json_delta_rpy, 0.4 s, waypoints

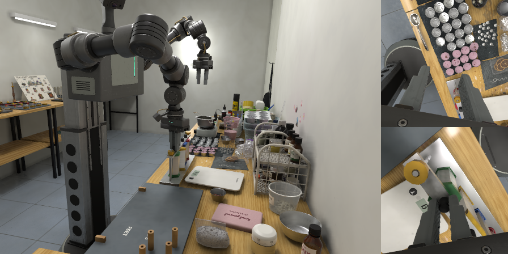R 439 -131 140, 1 1 -100, -96 27 0, 14. L 401 350 370, 0 0 -100, 92 -40 0, 40. Base. Camera 803 -1037 461, -31 92 -24, 95 32 4

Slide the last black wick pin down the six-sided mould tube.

{"right": {"position": {"x": -0.4, "y": -0.8, "z": -0.4}, "grip": 0.36}, "left": {"position": {"x": 0.0, "y": -0.2, "z": 0.1}}}
